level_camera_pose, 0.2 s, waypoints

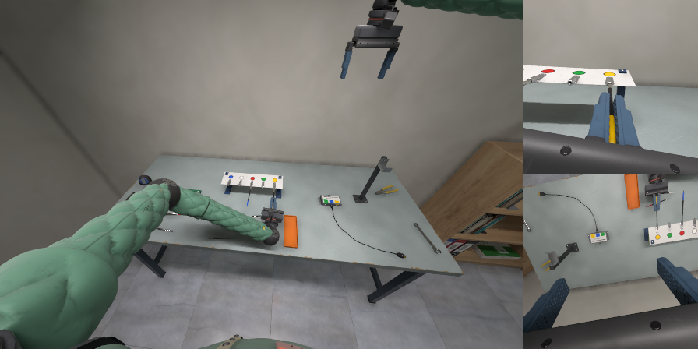R 325 139 635, 0 100 0, -100 0 4, 110. L 63 760 630, 12 -9 99, 98 17 -10, 5. Camera 880, 0 67 74, 100 0 0
R581535409500600500400500504110 L516690407512491599598517490005

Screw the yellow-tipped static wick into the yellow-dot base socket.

L516690407516493599576564492000
